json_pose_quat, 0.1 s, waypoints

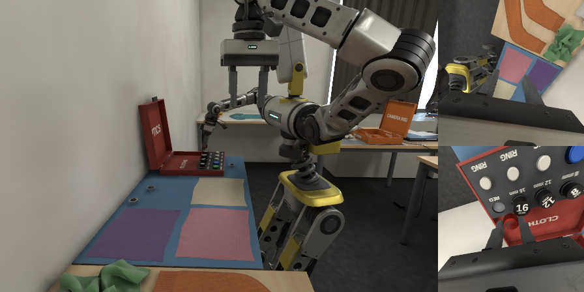R 324 -458 96, 25 -7 -97, 26 97 0, 31. L 314 337 412, 0 0 -100, 100 -2 0, 50. Base. Camera 461 841 466, -16 -95 -28, -99 17 0
{"right": {"position": [0.324, -0.458, 0.096], "rotation": [0.130, 0.131, 0.983, -0.016], "gripper": 0.031}, "left": {"position": [0.314, 0.337, 0.412], "rotation": [0.000, 0.716, 0.698, -0.001], "gripper": 0.050}, "base": [0.000, 0.000, 0.000]}

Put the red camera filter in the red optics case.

{"right": {"position": [0.311, -0.482, 0.076], "rotation": [0.131, 0.102, 0.986, -0.016], "gripper": 0.025}, "left": {"rotation": [0.002, 0.717, 0.697, 0.001]}}
